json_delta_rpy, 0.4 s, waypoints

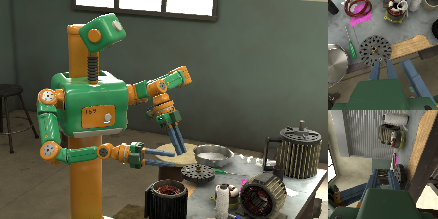R 493 147 90, 59 80 0, 1 -1 -100, 24. L 465 198 105, 41 26 -87, 54 -84 1, 15. Camera 1793 -452 720, -87 38 -30, 39 92 3

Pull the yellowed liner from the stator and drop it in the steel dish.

{"right": {"position": {"x": -4.7, "y": 19.8, "z": -56.8}}, "left": {"position": {"x": 3.0, "y": 5.5, "z": -13.0}}}
